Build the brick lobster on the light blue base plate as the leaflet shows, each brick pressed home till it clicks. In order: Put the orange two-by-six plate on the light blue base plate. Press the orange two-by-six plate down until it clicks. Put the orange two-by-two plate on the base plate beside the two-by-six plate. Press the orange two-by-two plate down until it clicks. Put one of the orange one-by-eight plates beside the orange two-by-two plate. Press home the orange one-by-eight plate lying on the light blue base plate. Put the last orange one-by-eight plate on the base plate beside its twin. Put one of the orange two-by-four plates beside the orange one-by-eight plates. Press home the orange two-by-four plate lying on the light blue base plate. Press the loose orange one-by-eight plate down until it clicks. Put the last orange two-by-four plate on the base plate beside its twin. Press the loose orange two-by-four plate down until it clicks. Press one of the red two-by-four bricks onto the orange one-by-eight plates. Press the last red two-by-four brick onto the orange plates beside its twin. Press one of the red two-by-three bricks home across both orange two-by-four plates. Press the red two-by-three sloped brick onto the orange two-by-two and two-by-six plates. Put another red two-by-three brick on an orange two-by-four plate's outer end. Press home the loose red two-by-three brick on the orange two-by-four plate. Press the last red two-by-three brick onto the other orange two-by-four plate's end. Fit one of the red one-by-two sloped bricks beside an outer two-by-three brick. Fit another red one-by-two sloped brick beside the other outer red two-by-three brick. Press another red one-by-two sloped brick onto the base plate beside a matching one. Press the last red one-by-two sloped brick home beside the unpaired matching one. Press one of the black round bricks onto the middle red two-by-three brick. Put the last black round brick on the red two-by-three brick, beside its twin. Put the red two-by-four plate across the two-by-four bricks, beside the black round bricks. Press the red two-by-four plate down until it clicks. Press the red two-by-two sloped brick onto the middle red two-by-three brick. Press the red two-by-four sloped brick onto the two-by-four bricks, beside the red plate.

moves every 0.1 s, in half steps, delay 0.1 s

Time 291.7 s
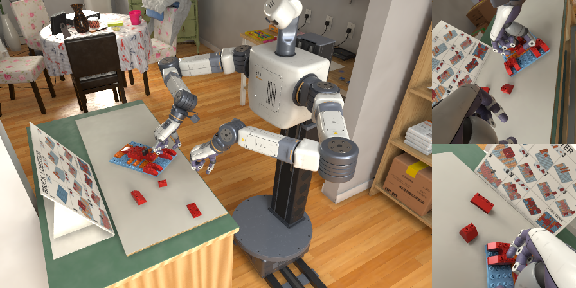C535 R447698509500600500417500445027t516518606i516576607m506544574r490540567l479539560e441650603 L485689472497600500594503467013t514473624i515433625m506457574r490460566l478461559e579635420

R555514388500506500500e524516365 L605496422499496496500e639498515
R555516390500508500500e534518373 L605498422e635498526
R555520390501508502500e544518378 L603500422499496498500
R552522395499506502500e551514389 L598500426501496498500
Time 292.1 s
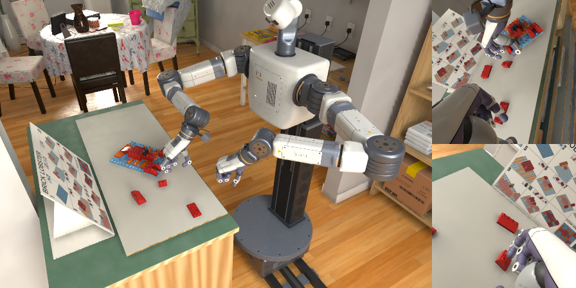C535 R458701485501600501413501450027t516518606i516576607m506544574r490540567l479539560e445654574 L507688456498600500595501470013t514473624i515433625m506457574r490460566l478461559e609635423

R548526402498506501500e554510401 L595500429
R540528417 L583500438499498498500
R530528436 L568500451499498498500
R519528462 L546502465
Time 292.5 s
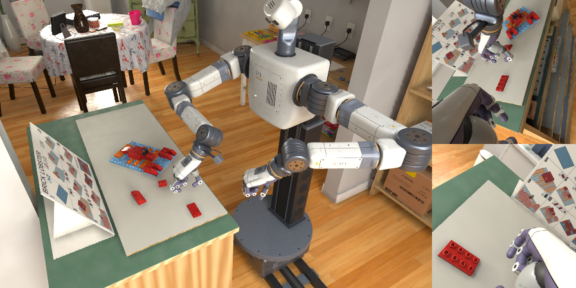C535 R468707464501600501411501454027t516518606i516576607m506544574r490540567l479539560e456657552 L527688440499600500596501472013t514473624i515433625m506457574r490460566l478461559e632635432

R509526479 L529504476
R502516493500502500500 L513502488
R499506498
hold
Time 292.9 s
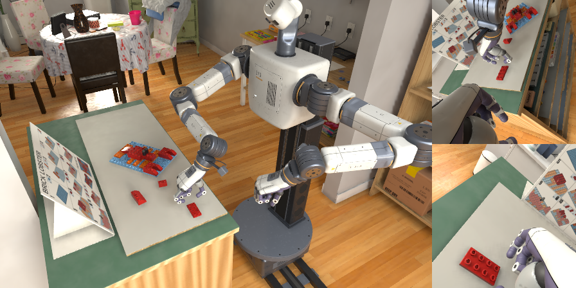C535 R471712459500600501411501454027t516518606i516576607m506544574r490540567l479539560e461659547 L535688435499600500596501472013t514473624i515433625m506457574r490460566l478461559e638635436

hold
R498518501
R496534501498500501500
R498540501
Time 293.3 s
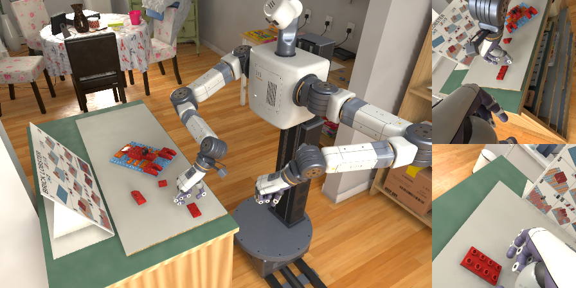C535 R471714459500600500411501454027t516518606i516576607m506544574r490540567l479539560e461660547 L535688435500600500596500473013t514473624i515433625m506457574r490460566l478461559e638635436

R498532501
R500518500
hold
hold
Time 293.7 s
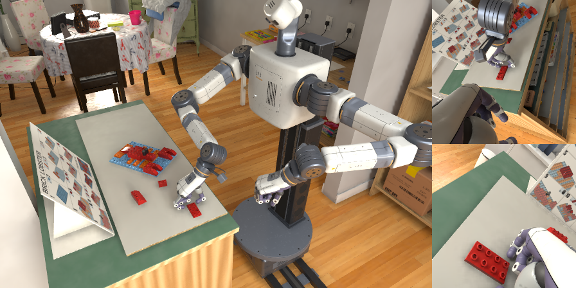C535 R471719459500600500411500454027t516518606i516576607m506544574r490540567l479539560e462663548 L535688435500600500596500472013t514473624i515433625m506457574r490460566l478461559e638635436

R500506500
Rt501505500i500496501
hold
Ri501495500
Ri500495500
Rt500501500 L500500500
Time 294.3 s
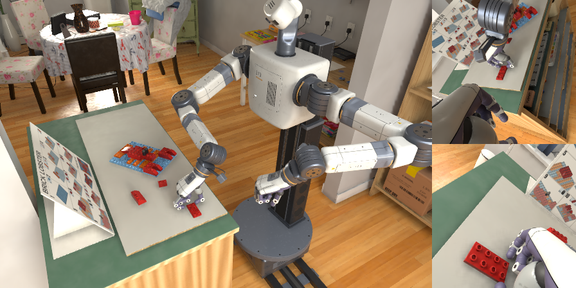C535 R470719458500600499411499455022t517522606i516574607m506544574r490540567l479539560e462663548 L535688435500600500596500472013t514473624i515433625m506457574r490460566l478461559e638635436

Ri500496501
Rt500496500i501496501
Ri501496500
Ri501495500
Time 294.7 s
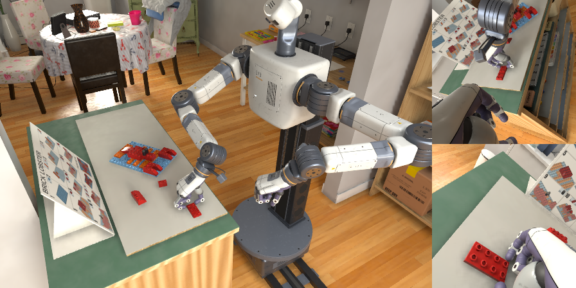C535 R470719458500600499411499455021t517521606i517570607m506544574r490540567l479539560e462663548 L535688435500600500596500473013t514473624i515433625m506457574r490460566l478461559e638635436

hold
Ri500496501
Ri500496501
Ri500496501
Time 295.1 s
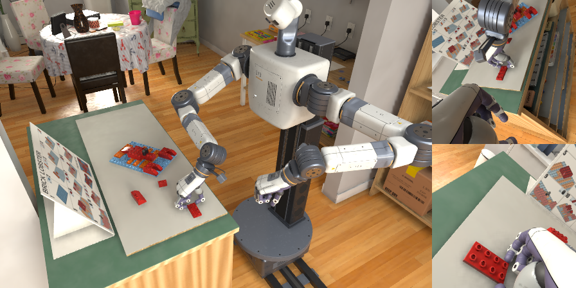C535 R470719458500600499411500455021t516519606i518566607m506544574r490540567l479539560e462664548 L535688435500600500596500472013t514473624i515433625m506457574r490460566l478461559e638635436

Ri501495500
hold
Ri501495500
Rt500502500i500499500m500500499r500500499
